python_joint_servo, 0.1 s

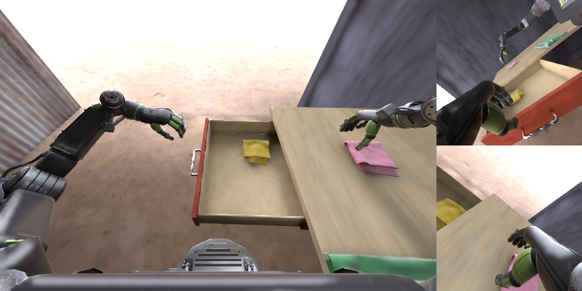R joints 73 88 -66 103 81 -62 17, 460 -471 910, 0 0 -100, 100 -2 0, 75, tips 15 2 125, 21 91 125, 4 92 125, -12 92 122, -27 90 109. L joints 57 45 -46 79 122 -79 -69, 498 163 879, -1 -43 -90, 3 90 -43, 31, tips 15 -24 124, 21 -70 125, 4 -70 125, -12 -70 121, -28 -72 110. Torso joints 311. Base. Head 0 49. Camera 100 -1 1277, 66 0 -75, 0 -100 0
right.servo_j([1.282, 1.544, -1.153, 1.793, 1.413, -1.077, 0.302])
right.gripper.move(0.075)
right.move_thumb(0.015, 0.002, 0.125)
right.move_index(0.021, 0.091, 0.125)
right.move_middle(0.004, 0.092, 0.125)
right.move_ring(-0.012, 0.092, 0.122)
right.move_little(-0.027, 0.090, 0.109)
left.servo_j([0.995, 0.783, -0.804, 1.377, 2.123, -1.373, -1.208])
left.gripper.move(0.031)
left.move_thumb(0.015, -0.024, 0.124)
left.move_index(0.021, -0.070, 0.125)
left.move_middle(0.004, -0.070, 0.125)
left.move_ring(-0.012, -0.070, 0.121)
left.move_little(-0.028, -0.072, 0.110)
torso.move(0.311)
base.move(0.000, 0.000, 0.000)
head.move(0.000, 0.850)

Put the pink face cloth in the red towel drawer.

right.servo_j([1.261, 1.564, -1.153, 1.688, 1.482, -1.040, 0.166])
right.move_thumb(0.015, 0.002, 0.124)
right.move_middle(0.004, 0.091, 0.125)
right.move_little(-0.028, 0.093, 0.107)
left.servo_j([0.996, 0.782, -0.804, 1.376, 2.123, -1.374, -1.208])
left.move_thumb(0.015, -0.024, 0.125)
left.move_index(0.020, -0.070, 0.126)
left.move_ring(-0.012, -0.070, 0.122)
left.move_little(-0.028, -0.073, 0.110)
